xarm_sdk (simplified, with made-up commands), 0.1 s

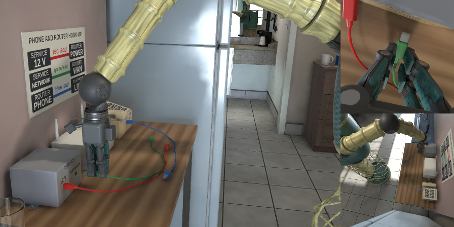R 838 -71 63, 0 -1 -100, -21 -98 1, 15. Base. Camera 704 843 490, -7 -96 -28, -100 6 2
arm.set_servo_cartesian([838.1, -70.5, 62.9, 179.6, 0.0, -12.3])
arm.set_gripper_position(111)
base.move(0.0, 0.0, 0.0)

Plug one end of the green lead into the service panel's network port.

arm.set_servo_cartesian([839.1, -72.6, 62.0, 179.5, -0.3, -12.1])
arm.set_gripper_position(0)
base.move(0.1, 0.0, 0.0)
